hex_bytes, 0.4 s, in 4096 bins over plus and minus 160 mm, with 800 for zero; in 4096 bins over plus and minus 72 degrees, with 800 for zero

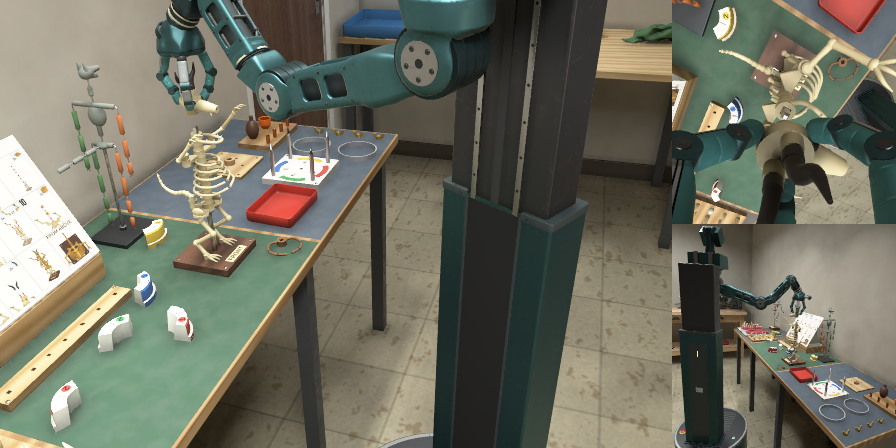R -317 428 1277, 0 100 0, 93 0 -36, 40, tips 0 -26 152, 24 14 152, -27 15 152. Base. Camera 1592, -2 50 87, 100 4 0

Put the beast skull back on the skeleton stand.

8137FA9177F5801813D43800800800800800800800800800800800800
